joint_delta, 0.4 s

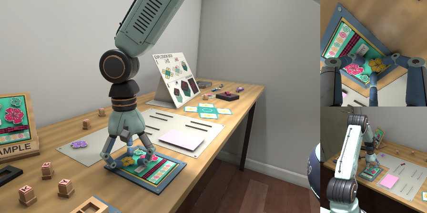R joints -13 47 92 -1 39 11, 495 125 8, -8 0 -100, 100 4 -8, 42, tips 0 -29 132, 26 15 132, -25 14 132. Torso joints 286. Base. Camera 247 502 308, 38 -87 -31, -91 -41 2

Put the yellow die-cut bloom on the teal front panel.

R500493502500505500501t500500500i501500500m500501500 B500500500
